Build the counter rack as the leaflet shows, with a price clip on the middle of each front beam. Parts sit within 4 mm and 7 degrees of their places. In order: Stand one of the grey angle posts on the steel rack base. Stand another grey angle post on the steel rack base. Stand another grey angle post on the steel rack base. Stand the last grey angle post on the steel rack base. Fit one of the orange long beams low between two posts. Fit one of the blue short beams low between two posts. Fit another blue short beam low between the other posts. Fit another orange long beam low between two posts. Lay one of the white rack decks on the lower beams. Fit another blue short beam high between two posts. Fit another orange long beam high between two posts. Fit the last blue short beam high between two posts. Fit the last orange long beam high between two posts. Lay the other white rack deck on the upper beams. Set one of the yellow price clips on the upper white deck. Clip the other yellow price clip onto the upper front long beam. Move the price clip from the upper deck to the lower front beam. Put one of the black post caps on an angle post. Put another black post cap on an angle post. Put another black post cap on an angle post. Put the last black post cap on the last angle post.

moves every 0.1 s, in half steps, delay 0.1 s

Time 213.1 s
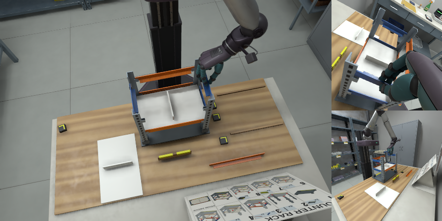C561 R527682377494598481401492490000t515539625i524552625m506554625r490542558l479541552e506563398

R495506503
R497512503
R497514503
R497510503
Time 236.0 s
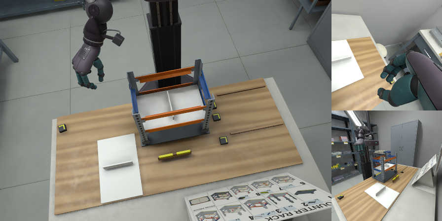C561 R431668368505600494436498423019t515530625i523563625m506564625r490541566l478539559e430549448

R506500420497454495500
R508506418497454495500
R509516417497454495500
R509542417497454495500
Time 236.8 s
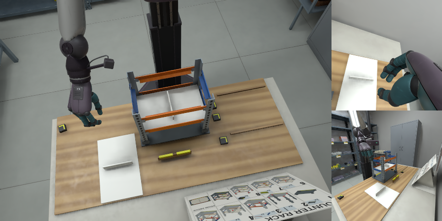C561 R434679339514599498486500401019t515530625i523563625m506564625r490541566l478539559e438559422

R510624451499476497500
R510624453499478497500
R510626453501478498500
R510624453499478497500
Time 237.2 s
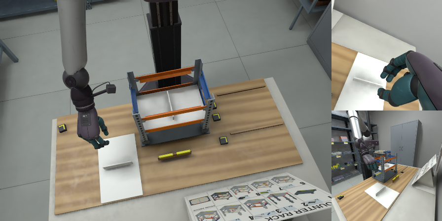C561 R435701329516599500502500400019t515530625i523563625m506564625r490541566l478539559e436580409

R510622453499478497500
R508610458499480497500
R508594465500484500500
R505558479
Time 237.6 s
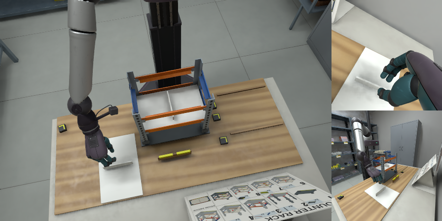C561 R437724320518598504517501401019t515530625i523563625m506564625r490541566l478539559e442611399

R503526491497496501500
hold
hold
R501498503
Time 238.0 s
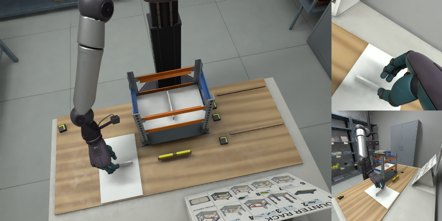C561 R437730318517598504520500402019t515530625i523563625m506564625r490541566l478539559e443616399

R502502501
R504520501
R503540503
R505552504
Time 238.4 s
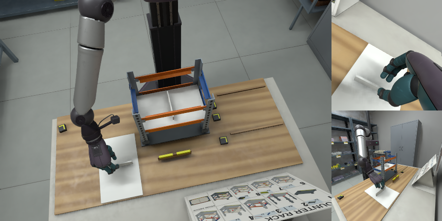C561 R437732318517598503520500402019t515530625i523563625m506564625r490541566l478539559e443619399

R503550503
R501532503
R501516504500500500500
R501502503
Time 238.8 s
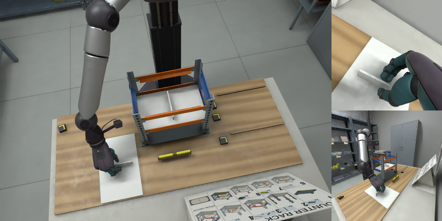C561 R438739318517598504520500402019t515530625i523563625m506564625r490541566l478539559e445627400

hold
hold
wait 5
Rt500506499i500496500m500495500
hold
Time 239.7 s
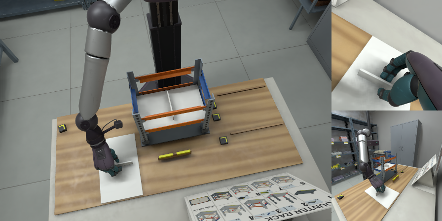C561 R438740318517598504520500402018t515530625i523563625m506564625r490541566l478539559e445627400

Rt500505500m500495500
Rt500503500i500496500m500495500
Rt500503500i500496500m500495500
Rt500504500i500496500m500495500
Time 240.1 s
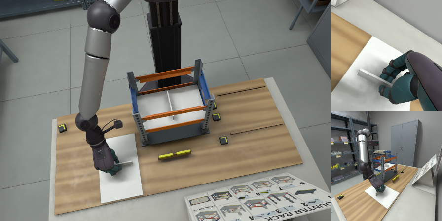C561 R438740318517598504520500402006t515536624i523558625m506557625r490541566l478539559e445627400

Rt500504500i500496500m500499500
Rt500499500i500496500
R501498503t500501500i500499500m500498499
Rt500507498i500498499m499495498
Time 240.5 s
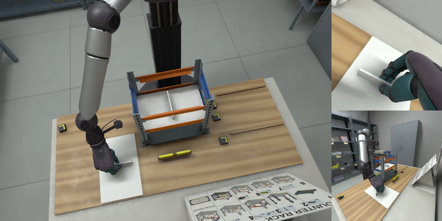C561 R438740318517598504520500402003t515537625i524555626m507556626r490541566l478539559e445627400

Rt501513496i499496498m499493497r500500497l501500497
Rt501515494i499494497m499492496
R501486503r500500497l501501497
R501466503i499494498r500500497l501501497e499462491
R502448501
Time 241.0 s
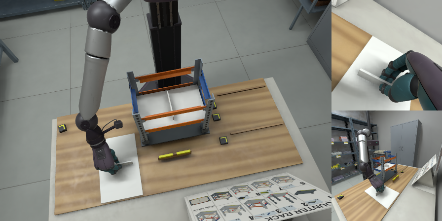C561 R438740318517598504520500402000t515539624i524555625m506555625r490540563l479539557e445627400

R502440501r500500497l500500498
R501450503i498493497r500501497l500500498
hold
R501486503r500501497l500501498
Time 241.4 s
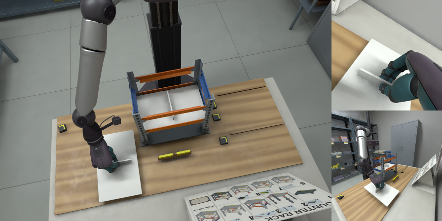C561 R438731318517598503520500402000t515539624i524555625m506554625r490541559l479540554e444617398

hold
hold
Rr500501499l500501499
R501490504
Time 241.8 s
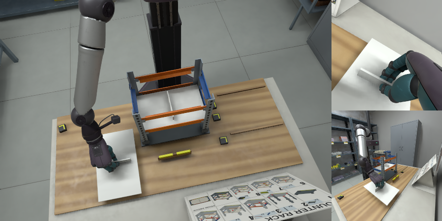C561 R438730318517598504520500402000t515539624i523555625m506554625r490542557l478541552e444616398

R500478506
R499458510500498500500
R499438515500496500500
R500414519500492500500
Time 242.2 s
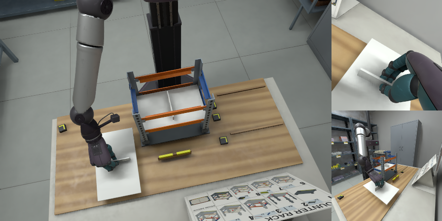C561 R438727318517598504520500402000t515539624i523555625m506554625r490542556l478542551e443612399

R500394525500492500500
R499378529500490500500
R498368531500490500500
R498362531501488498500
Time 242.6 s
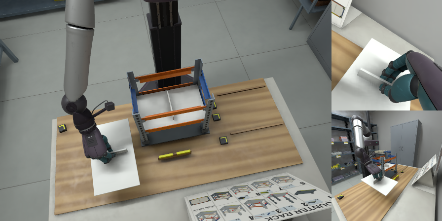C561 R437708322517599504525500403000t515539624i523555625m506554625r490542556l478542551e440590403

R498362531501488498500e515388530
R499362535501488498500e520392534
R499366542500484500500e521398539
R500374551500480500500e517408544
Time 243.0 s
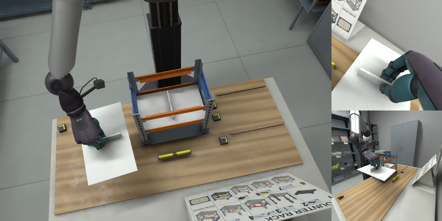C561 R437684328517598505532499405000t515539624i523555625m506554625r490542556l478542551e442571409

R498388563500476500500e511418548
R500408576501470498500e504432550
R502428587501464498500e499446548
R509450594499458497500e494458544
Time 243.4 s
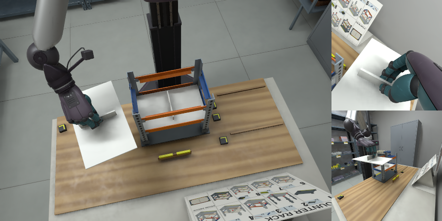C561 R436667337516599506544499410000t515539624i523555625m506554625r490542556l478542551e444560416

R514470596499454497500
R521484594499452497500
R527492589501450498500
R537496580501450498500
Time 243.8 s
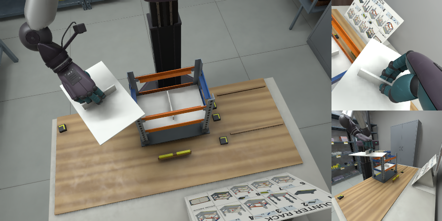C561 R438661353514599509565498424000t515539624i523555625m506554625r490542556l478542551e443553423

R546498570501450498500
R557498561499452497500
R567500552501452496500
R576498542501452496500
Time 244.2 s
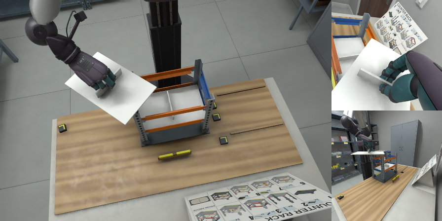C561 R445661365511598513585497447000t515539624i523555625m506554625r490542556l478542551e443550426

R585498530501450498500
R594498523499452497500
R602498515499452497500
R607498508501454498500
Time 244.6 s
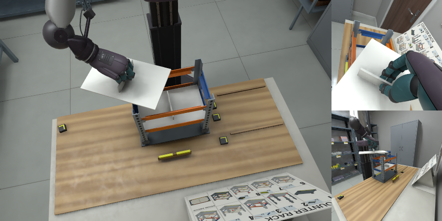C561 R461661372508598516597496477000t515539624i523555625m506554625r490542556l478542551e448548423

R611496501501454498500
R609498496501456498500
R601502494501460498500
R584508494501468498500e538514462
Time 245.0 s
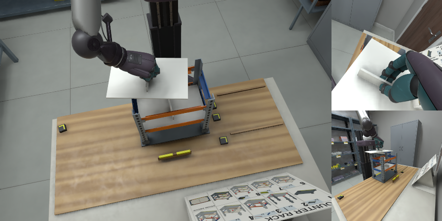C561 R478661372505598518600495502000t515539624i523555625m506554625r490542556l478542551e453549419

R566512497499476497500e532516467
R545516498499482497500e522516473
R528518499
R513518500
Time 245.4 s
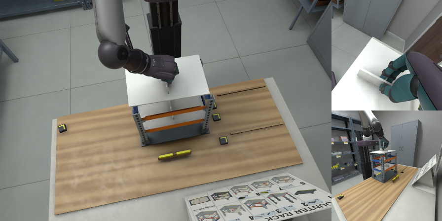C561 R491663370503598519598494520000t515539624i523555625m506554625r490542556l478542551e459552412

R506516502500498500500
R501510503
hold
R499500502
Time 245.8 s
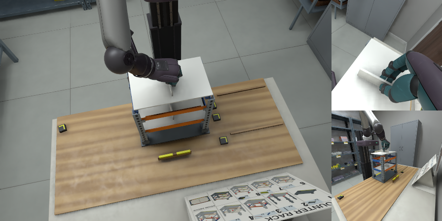C561 R492666370503598519598493521000t515539624i523555625m506554625r490542556l478542551e459554410

hold
hold
hold
hold
R499498502
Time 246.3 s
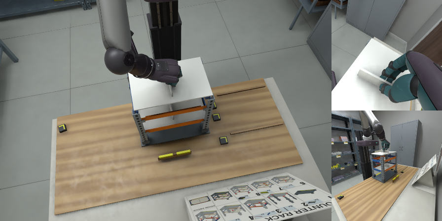C561 R492666370502598519598493521000t515539624i523555625m506554625r490542556l478542551e459554410

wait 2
R499504504
R499510504498500499500
R497516503
R499516504
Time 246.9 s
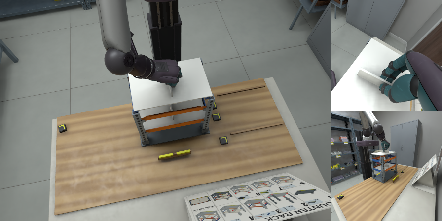C561 R492668370503598518598493521000t515539624i523555625m506554625r490542556l478542551e459554410

R499518502
R499516502
R499512502t501513496i498492497m500493497r499501500
hold
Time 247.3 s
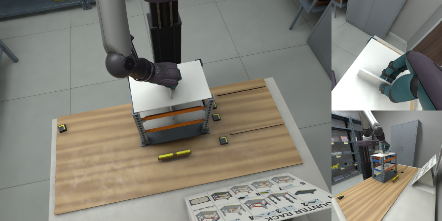C561 R492671370503598518598493521000t515539624i523555625m506554625r490542556l478542551e458556409

hold
hold
R503514503497502501500
R503530503
